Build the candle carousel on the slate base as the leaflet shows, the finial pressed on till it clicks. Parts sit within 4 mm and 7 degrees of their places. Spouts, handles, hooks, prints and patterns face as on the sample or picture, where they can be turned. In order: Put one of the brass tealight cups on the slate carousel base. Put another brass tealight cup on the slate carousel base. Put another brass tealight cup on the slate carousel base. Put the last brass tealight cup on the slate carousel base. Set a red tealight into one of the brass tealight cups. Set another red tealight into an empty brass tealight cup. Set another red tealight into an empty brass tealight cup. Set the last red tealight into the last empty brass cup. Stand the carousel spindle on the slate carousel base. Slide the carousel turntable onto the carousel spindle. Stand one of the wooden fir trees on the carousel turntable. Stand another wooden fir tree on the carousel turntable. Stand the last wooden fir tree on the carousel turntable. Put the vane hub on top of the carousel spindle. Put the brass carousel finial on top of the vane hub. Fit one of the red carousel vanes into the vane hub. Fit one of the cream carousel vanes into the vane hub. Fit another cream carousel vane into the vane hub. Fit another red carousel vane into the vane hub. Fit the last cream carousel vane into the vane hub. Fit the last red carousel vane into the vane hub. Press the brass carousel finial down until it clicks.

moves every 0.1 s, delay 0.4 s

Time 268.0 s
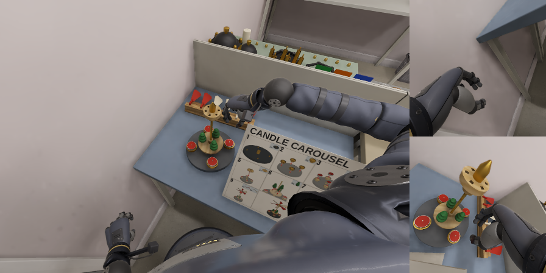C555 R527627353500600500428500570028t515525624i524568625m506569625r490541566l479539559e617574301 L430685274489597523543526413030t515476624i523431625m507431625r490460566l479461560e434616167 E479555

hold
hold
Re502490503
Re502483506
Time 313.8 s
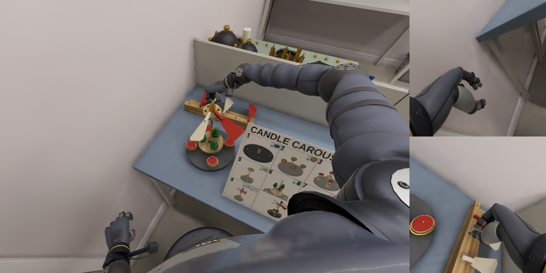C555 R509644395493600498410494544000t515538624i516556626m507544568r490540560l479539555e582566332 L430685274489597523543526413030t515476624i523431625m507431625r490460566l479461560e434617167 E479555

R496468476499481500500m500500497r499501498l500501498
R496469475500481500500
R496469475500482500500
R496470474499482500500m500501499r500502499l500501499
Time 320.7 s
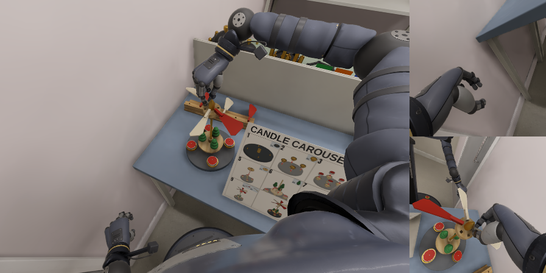C555 R503599352497600491415493448000t514539624i516556626m507545563r490542556l478542551e590550330 L430685274489597523543526413030t515476624i523431625m507431625r490460566l479461560e434617167 E479555

R501490500m500500501r500500501l500500501e501492499
R501491499t501499500m500499505r500500503l500499503
R500494499t501499500m500499504r500499504l501497504
R500497500t501499500m499499507r500498507l500498505
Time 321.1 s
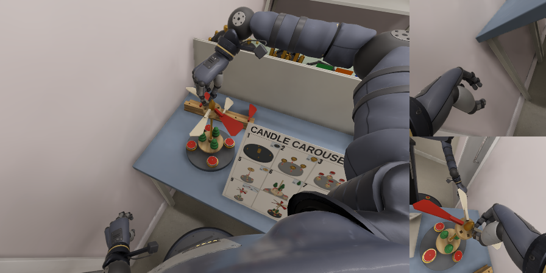C555 R503598351498600490415493448002t514535624i516559626m507545563r490542556l478542551e590550330 L430685274489597523543526413030t515476624i523431625m507431625r490460566l479461560e434616167 E479555

Rr500500504l500499503
Rm500501504r499500503
Rt500503501i501494500m500500504r500499503l501500503
Ri501493500m500500503r500499503
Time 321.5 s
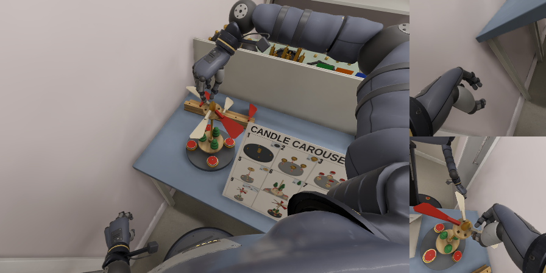C555 R504594351498600490415493448003t515534624i515561626m507544567r490542560l479539554e590547330 L430684274489597523543526413030t515476624i523431625m507431625r490460566l479461560e434616166 E479555

Rt500504500i501492499
Rt500506500i501494499l500500501
hold
Rt500505500
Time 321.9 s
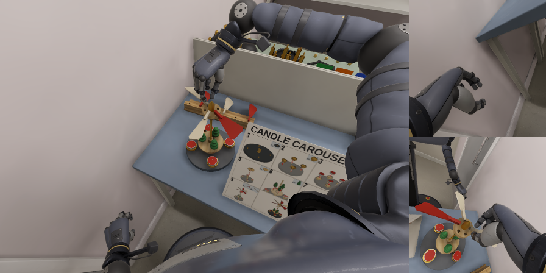C555 R504594351498600490415493448000t515535625i516558626m506543573r490540565l479539558e590547330 L430684274489597523543526413030t515476624i523431625m507431625r490460566l479461560e434616166 E479555

Rt500505498i501494498
Rm500500497r500500498l500501498
Rt501505498r500500497
R499500499m500500497r500500497l501500497
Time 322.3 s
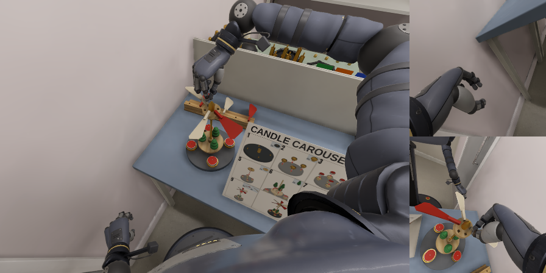C555 R504594351498600490415493448000t515539625i517552626m506543574r490540566l479539559e590547330 L430684274489597523543526413030t515476624i523431625m507431625r490460566l479461560e434616166 E479555

R498499497m500500497r500500497l501500498
R497498495t500505498r500501498l500500498
R497501496r500501498
R498505499m500500499
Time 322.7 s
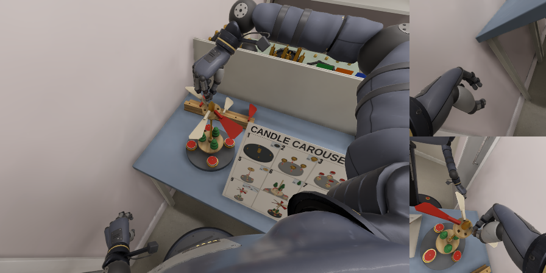C555 R504594351498600490415493448000t515540625i517551625m506543571r490540564l478540558e590547330 L430684274489597523543526413030t515476624i523431625m507431625r490460566l479461560e434616166 E479555

R499508501i501496499
R500509501
R501509501t500504499
R501509500t501507498i501491497
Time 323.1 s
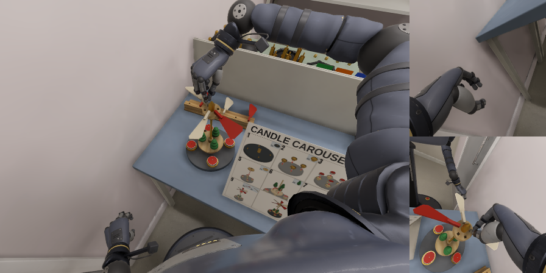C555 R502595350498600490415493448000t515540624i517551625m506544569r490541561l478540555e590547330 L430684274489597523543526413030t515476624i523431625m507431625r490460566l479461560e434616167 E479555

R501509500
hold
Rt501509498i501492497
hold
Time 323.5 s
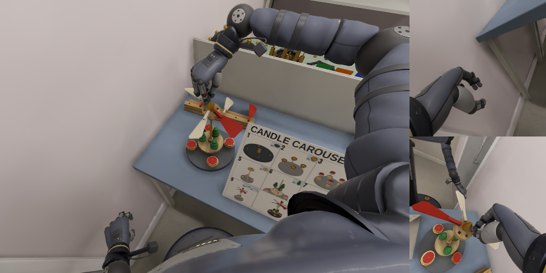C555 R502597351497600491415493448000t515540624i517551626m506544568r490541561l478540555e589548330 L430684274489597523543526413030t515476624i523431625m507431625r490460566l479461560e434616167 E479555

hold
hold
hold
hold
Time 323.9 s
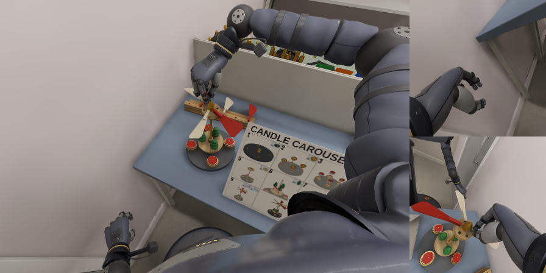C555 R502597351497600491415492448000t514540625i517550625m506544568r490541561l478540555e589549330 L430684274489597523543526413030t515476624i523431625m507431625r490460566l479461560e434616167 E479555

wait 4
R502501500t501506498i501493498
R502493501t501500499i500500499m500500503r500500502l501500502
R502486502t501493500i499509500m500500505r500500503l500500502
R503482503500501500500t501491500i499511500m500500505r499501503
R507489508500503500500r500500502l500500502
R512500515500506500500t500496500i499505500r500500502
R517514524500511500500e511502494
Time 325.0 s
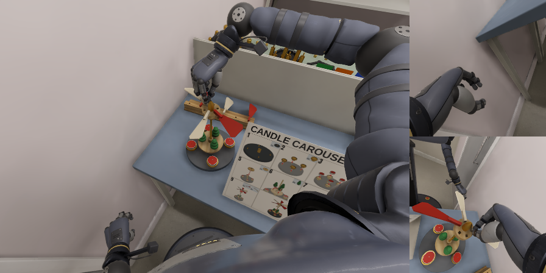C555 R502595350497600490415493448000t514540625i517551625m506543569r490541561l479540556e589548330 L430684274489597523543526413030t515476624i523431625m507431625r490460566l479461560e434616166 E479555

R521523530500515500500r500499501l501500501
R523529532501517500500r500499501
R523532533501517500500
R518534534501517500500
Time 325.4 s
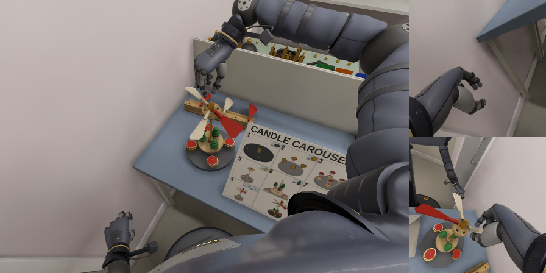C555 R505591354497600491412493452006t515531625i516562625m506544574r490541565l478539558e591547329 L431684274489597523543526413030t515476624i523431625m507431625r490460566l479461560e434616167 E479555

R511536535501518499500
R502537535501518499500e489510507
R493536534501518500500
R483535532501518500500
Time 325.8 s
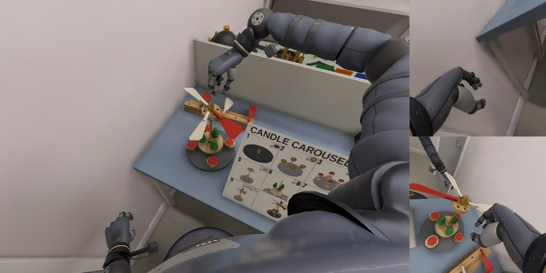C555 R514604367495600492404493474007t515531624i515562625m506544574r490540566l479539559e595552327 L430685274489597523543526413030t515476624i523431625m507431625r490460566l479461560e434617167 E479555

R477534529501518500500
R471533527501518500500
R468532526501518500500
R468532524501518500500e464512511
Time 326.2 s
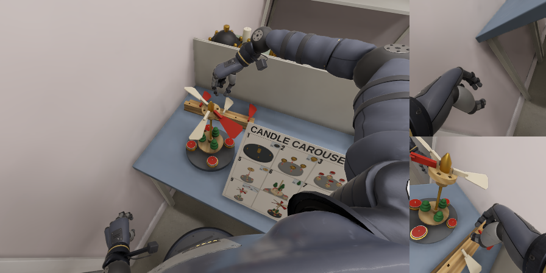C555 R516618382494600494400494500007t515531624i515562625m506544574r490540566l479539559e591556329 L430684274489597523543526413030t515476624i523431625m507431625r490460566l479461560e434616166 E479555

R470530521501517500500
R478526515501512500500
R486521509501508500500
R493512504
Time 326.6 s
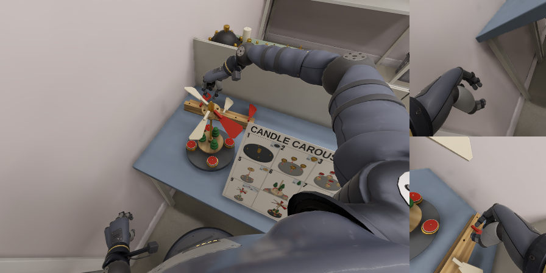C555 R505633395492600496404494526007t515531624i515562625m506544574r490540566l479539559e579563334 L430684274489597523543526413030t515476624i523431625m507431625r490460566l479461560e434616166 E479555

hold
hold
hold
hold
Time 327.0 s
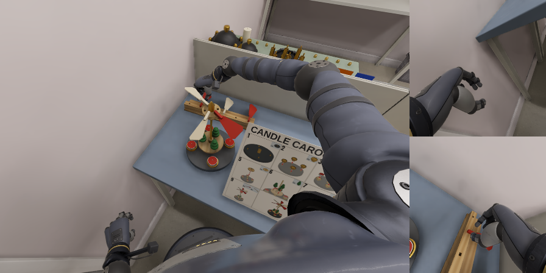C555 R496645402492600498411494545007t515531624i515562625m506544574r490540566l479539559e566570336 L430685274489597523543526413030t515476624i523431625m507431625r490460566l479461560e434616166 E479555

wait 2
R500506499
R499513498
R499516498
R499513499
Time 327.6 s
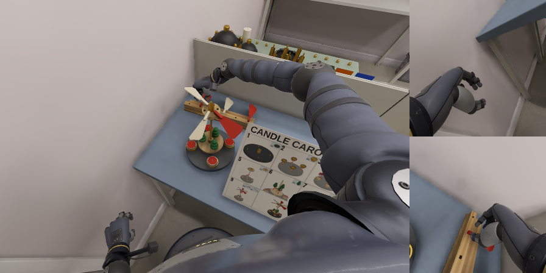C555 R496646402492600498411494545007t515531624i515562625m506544574r490540566l479539559e566570336 L430685274489597523543526413030t515476624i523431625m507431625r490460566l479461560e434616167 E479555

R500508500
hold
hold
Rt500505500i501497500
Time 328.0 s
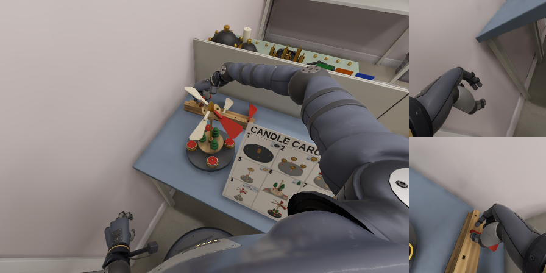C555 R495651401492600498411494545007t515531624i515562625m506544574r490540566l479539559e564574335 L430685274489597523543526413030t515476624i523431625m507431625r490460566l479461560e434616166 E479555

Ri501496500
Rt500505500i500496500
Ri500496500
Rt500500499i500496500
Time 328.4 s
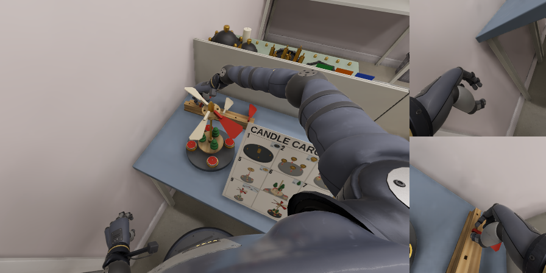C555 R495652401492600498411494545007t515531624i515562625m506544574r490540566l479539559e564574335 L430685274489597523543526413030t515476624i523431625m507431625r490460566l479461560e434616167 E479555

Ri501495500
R500500500t500499500i501495500
Rt500505499i500497499
Rt501511497i501495497m500500497r500500497l500500498
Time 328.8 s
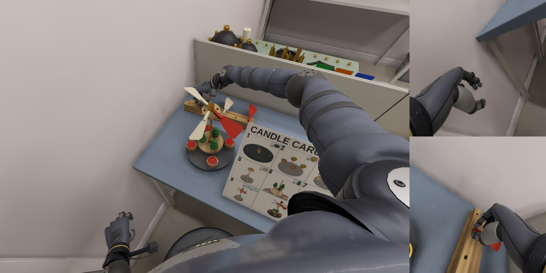C555 R495652401492600498411494545000t515535625i516557625m506544574r490540566l479539559e564574335 L430685274489597523543526413030t515476624i523431625m507431625r490460566l479461560e434616167 E479555

Rt501512497i501494497
R500499500i501492497m500500497r500500497l501500497
R500492500t501508498m500500497r500500497
R500483499m500500497r500500497l501500498
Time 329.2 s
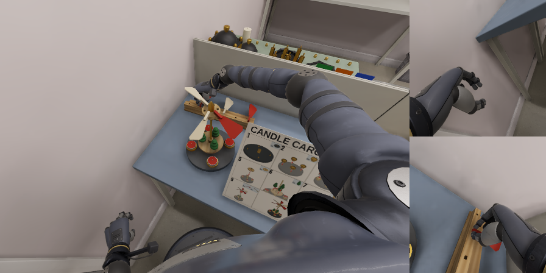C555 R495652401492600498411494545000t515536624i516555625m506544573r490540565l479539559e564574335 L430685274489597523543526413030t515476624i523431625m507431625r490460566l479461560e434616167 E479555

R502474497m500500497r500500497l500500498e513478503
R506467493
R514462485m500500497r500501497l500500498
R520460477499499500500
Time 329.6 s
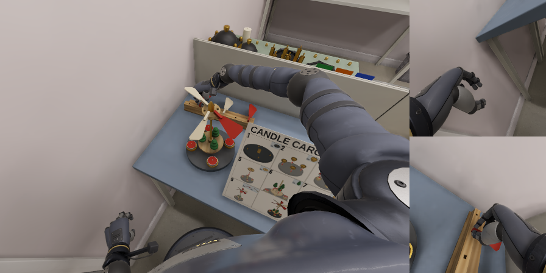C555 R496650401492600498411494545000t515537624i516556625m506544570r490540562l479539556e565573335 L430685274489597523543526413030t515476624i523431625m507431625r490460566l479461560e434616166 E479555

R524460472m500500497r500501498l500501498
R525461469e542469484
R523461466500499500500m500501498r499501499e539470481
R518461465e534474480
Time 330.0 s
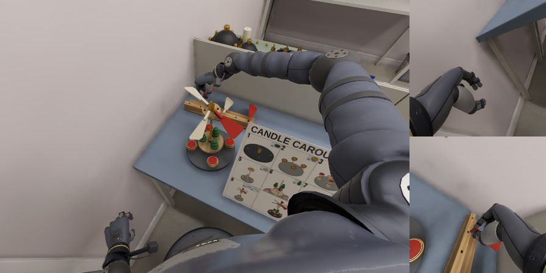C555 R500635397492600498411494545000t515537624i516555625m506544566r491541559l479540553e574562335 L431684274489597523543526413030t515476624i523431625m507431625r490460566l479461560e434616166 E479555

R512461463499498499500m500501499r499501499l500501499
R507461462
R501460461
R497462460499499500500
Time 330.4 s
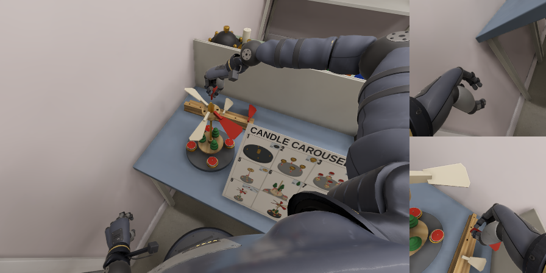C555 R509620383492600499410493544000t515537624i516555625m506545564r490542557l479541552e592550329 L430685274489597523543526413030t515476624i523431625m507431625r490460566l479461560e434617167 E479555

R494465461
R493470465500499500500e510489489
R494482473e506492493
R496493481499499500500e502497497
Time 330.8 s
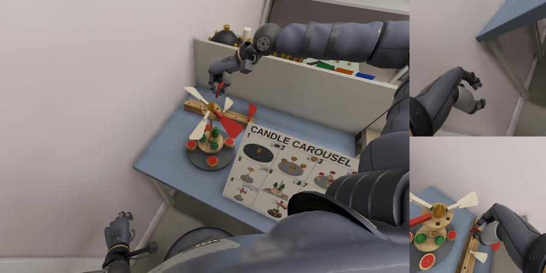C555 R511600365492600498409494542000t515537624i516555625m507545563r490542556l478542551e605540318 L430684274489597523543526413030t515476624i523431625m507431625r490460566l479461560e434616166 E479555

R498499490e500498499
Re499498500
hold
hold
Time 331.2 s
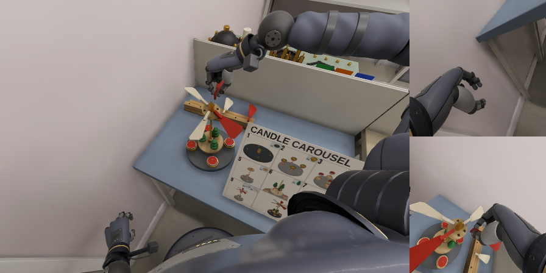C555 R509592353492600498409494541000t515537624i516555625m507545563r490542556l478542551e608538315 L430685274489597523543526413030t515476624i523431625m507431625r490460566l479461560e434616167 E479555

hold
hold
hold
hold
hold
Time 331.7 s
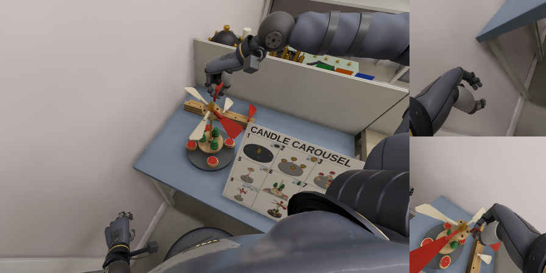C555 R509592352492600497409494541000t515537624i516555625m507545563r490542556l478542551e608537314 L430685274489597523543526413030t515476624i523431625m507431625r490460566l479461560e434616167 E479555

hold
R499502498503501498500
R498503496506502497500
R497504494507502497500
R497504495507502498500
R498504497
R499503499
R500503500500500499500
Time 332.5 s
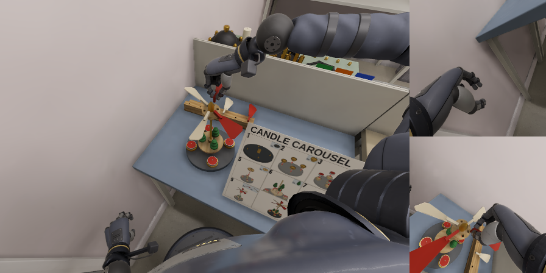C555 R508593351494600501409494542000t515537624i516555625m507545563r490542556l478542551e608536315 L430685274489597523543526413030t515476624i523431625m507431625r490460566l479461560e434616166 E479555

R500503500
R500504500
R500505500
R501505500
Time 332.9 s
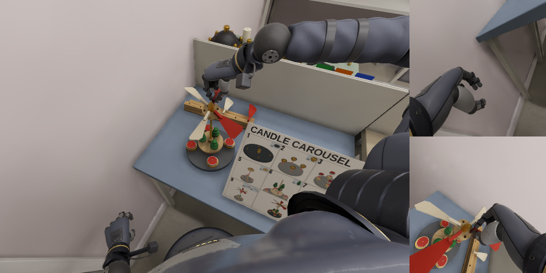C555 R508594350496600508410493543000t515537624i516555625m507545563r490542556l478542551e608536315 L430685274489597523543526413030t515476624i523431625m507431625r490460566l479461560e434616167 E479555

R501505500
hold
R500503500
hold
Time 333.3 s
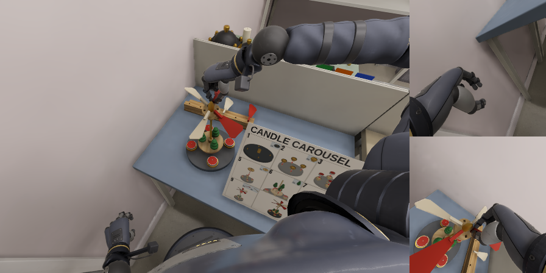C555 R508596350497600508410494543000t515537624i516555625m507545563r490542556l478542551e607537316 L430685274489597523543526413030t515476624i523431625m507431625r490460566l479461560e434616167 E479555

hold
hold
hold
hold
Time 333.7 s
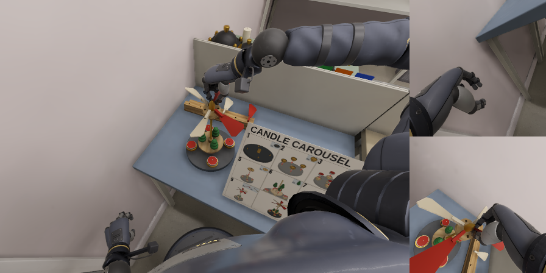C555 R508597350497600508410494543000t515537624i516555625m507545563r490542556l478542551e607537316 L430685274489597523543526413030t515476624i523431625m507431625r490460566l479461560e434617167 E479555

R500497500
R500492500
R500489500
R500489500
R500492500
hold
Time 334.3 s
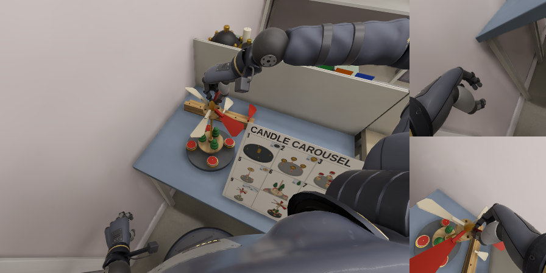C555 R508596350497600508410494543000t515537624i516555625m507545563r490542556l478542551e608537315 L430685274489597523543526413030t515476624i523431625m507431625r490460566l479461560e434616167 E479555

hold
hold
hold
hold
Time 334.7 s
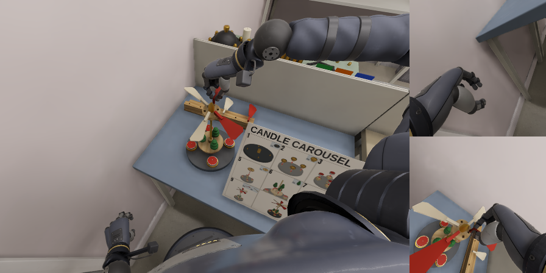C555 R508593350497600508410494543000t515537624i516555625m507545563r490542556l478542551e608536315 L430685274489597523543526413030t515476624i523431625m507431625r490460566l479461560e434617167 E479555

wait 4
R504496501
R509494502
R517503503500500501500
R524516504499500501500
R531528506498500501500
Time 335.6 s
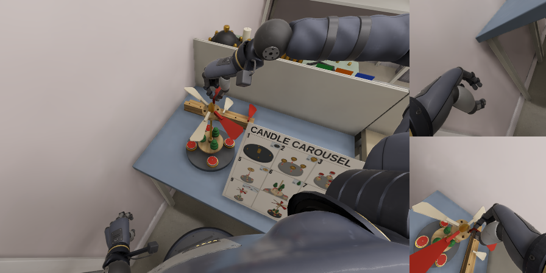C555 R508593350497600508410494543000t515537624i516555625m507545563r490542556l478542551e608536315 L430685274489597523543526413030t515476624i523431625m507431625r490460566l479461560e434616167 E479555

R534535508498500501500
R535539508498501500500
R535539507498501500500
R535539507498500501500
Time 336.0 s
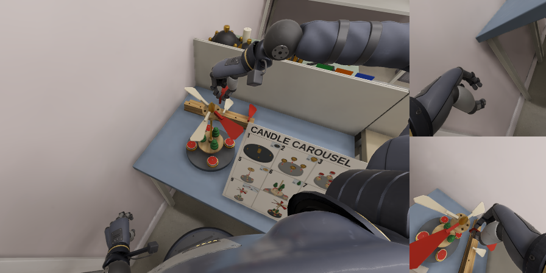C555 R515594351496600507410493543000t515537624i516555625m507545563r490542556l478542551e613540311 L430685274489597523543526413030t515476624i523431625m507431625r490460566l479461560e434616167 E479555

R536539506498500501500
R536539505
R535539504499500501500
R535540502498500501500
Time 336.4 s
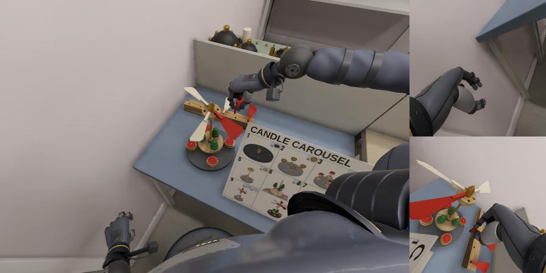C555 R529610355495600504410494544000t515537624i516555625m507545563r490542556l478542551e620548302 L430685274489597523543526413030t515476624i523431625m507431625r490460566l479461560e434616167 E479555

R534538500
R530533495499500500500
R524527490499500500500
R517521484499500500500
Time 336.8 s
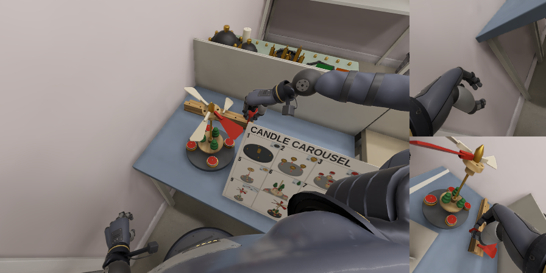C555 R546629357493600501411494544000t515537624i516555625m507545563r490542556l478542551e624553296 L430685274489597523543526413030t515476624i523431625m507431625r490460566l479461560e434616167 E479555

R511518479499500500500
R507517482
R505517488499500500500
R502511494
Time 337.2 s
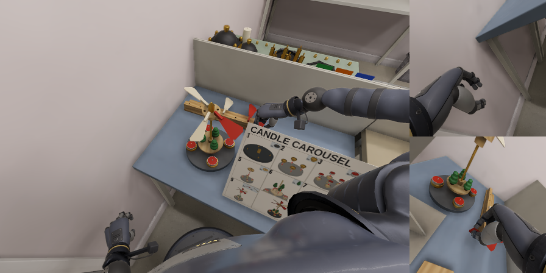C555 R557642355493600499411494545000t515537624i516555625m507545563r490542556l478542551e625554294 L430685274489597523543526413030t515476624i523431625m507431625r490460566l479461560e434616166 E479555

hold
hold
hold
hold
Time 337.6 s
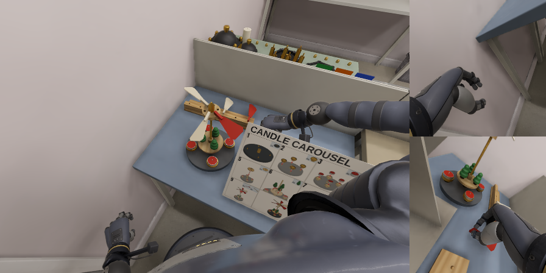C555 R561650347493600498411495545000t515537624i516555625m507545563r490542556l478542551e626555292 L430685274489597523543526413030t515476624i523431625m507431625r490460566l479461560e434616167 E479555

R501506502497500501500
R501511503494500503500
R500515503494500503500
R500515502495500503500e493507511
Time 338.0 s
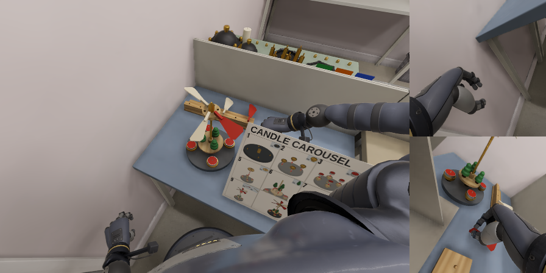C555 R561650347493600498411495545000t515537624i516555625m507545563r490542556l478542551e626555292 L430685274489597523543526413030t515476624i523431625m507431625r490460566l479461560e434616167 E479555

R500513499e494508508
R500511497498500500500e497506503
R499506498
R500503499500500500500
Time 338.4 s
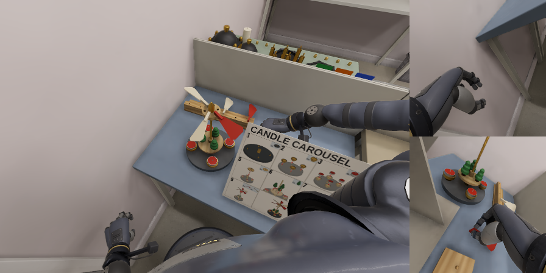C555 R561655348489599491411495545000t515537624i516555625m507545563r490542556l478542551e623556297 L430685274489597523543526413030t515476624i523431625m507431625r490460566l479461560e434617166 E479555

hold
R500499500
R499493500503500499500
R499486499505500498500
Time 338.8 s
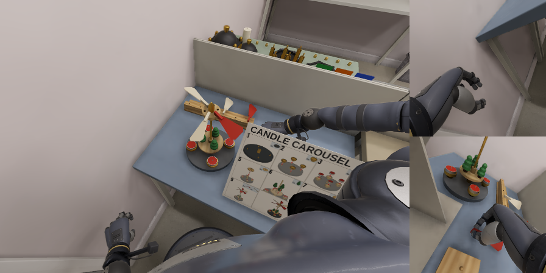C555 R561659347488599488411495546000t515537624i516555625m507545563r490542556l478542551e622558298 L430685274489597523543526413030t515476624i523431625m507431625r490460566l479461560e434617167 E479555

R500482499506500497500t502508497r500501499
R500483499506500498500
R499489500504500499500
hold
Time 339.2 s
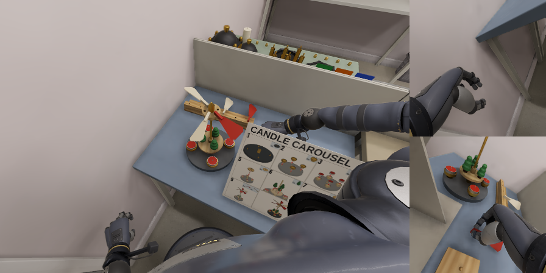C555 R561658347489599490411495545000t515537624i516555625m507545563r490542556l478542551e623558297 L430685274489597523543526413030t515476624i523431625m507431625r490460566l479461560e434616166 E479555

hold
hold
R500491501
R498481505
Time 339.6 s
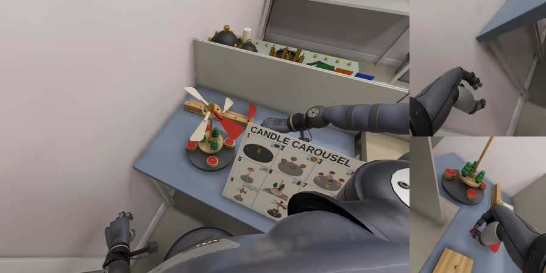C555 R561651347492600498411494545000t516537624i516555625m507545563r490543556l478542551e626555292 L430685274489597523543526413030t515476624i523431625m507431625r490460566l479461560e434617167 E479555

R496478513
R493480519
R489482520500499500500
R485481516
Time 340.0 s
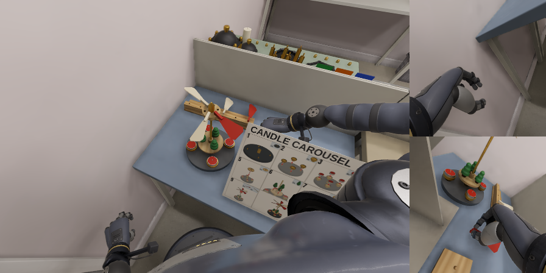C555 R561650347492600498411494545000t516537624i516555625m507545563r490543556l478542551e626555291 L430685274489597523543526413030t515476624i523431625m507431625r490460566l479461560e434617166 E479555

R478475511
R471468506500499500500
R466463502
R464462499
